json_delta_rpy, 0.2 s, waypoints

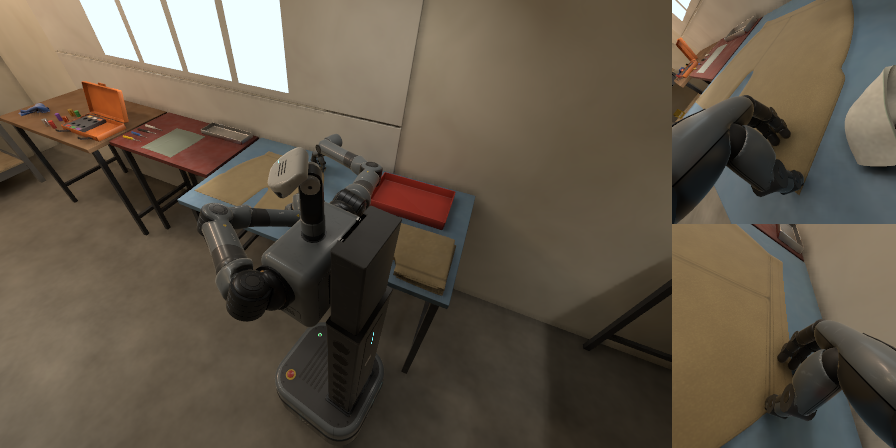R 547 -691 18, 1 1 -100, 96 -29 0, 47, tips 17 15 124, 26 78 125, 6 78 124, -15 79 121. L 370 -289 18, -1 -1 -100, -91 41 0, 47, tips 17 -15 124, 26 -78 125, 6 -78 124, -15 -79 121. Base. Camera -307 439 965, 39 -60 -70, -83 -55 1

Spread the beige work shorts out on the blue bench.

{"right": {"position": {"x": 0.1, "y": -0.3, "z": -4.1}, "rotation": {"roll": 0.1, "pitch": 0.3, "yaw": 0.0}, "grip": 0.42, "thumb": {"thumb_x": 0.0, "thumb_y": 4.5, "thumb_z": 0.0}, "index": {"index_x": 0.0, "index_y": -4.0, "index_z": 0.0}, "middle": {"middle_x": 0.0, "middle_y": -3.8, "middle_z": -0.1}, "ring": {"ring_x": 0.0, "ring_y": -4.5, "ring_z": 0.0}}, "left": {"position": {"x": 0.1, "y": -0.2, "z": -2.6}, "rotation": {"roll": 0.2, "pitch": 0.2, "yaw": 0.0}, "grip": 0.41, "thumb": {"thumb_x": 0.0, "thumb_y": -4.5, "thumb_z": 0.0}, "index": {"index_x": 0.0, "index_y": 4.5, "index_z": 0.0}, "middle": {"middle_x": 0.0, "middle_y": 4.5, "middle_z": 0.0}, "ring": {"ring_x": 0.0, "ring_y": 4.5, "ring_z": 0.0}}}
